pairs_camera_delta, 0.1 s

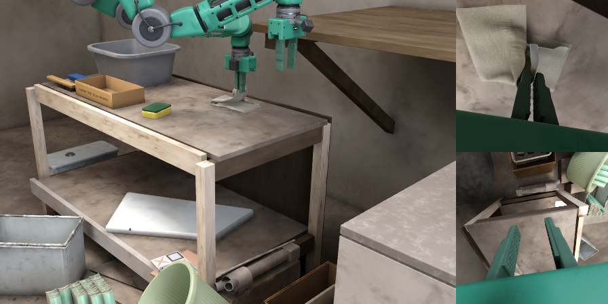R 159 -228 1430, 0 93 37, -67 27 -69, 41. L 45 -214 1903, 1 93 36, 74 24 -63, 7. Base. Camera 1181, 0 -93 -36

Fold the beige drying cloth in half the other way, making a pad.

R: position x=-1 y=+1 z=+0 rotation rx=+0.0 ry=+0.1 rz=-0.1 | L: position x=-31 y=-37 z=+14 rotation rx=+0.0 ry=-0.1 rz=+0.2 grip=-1
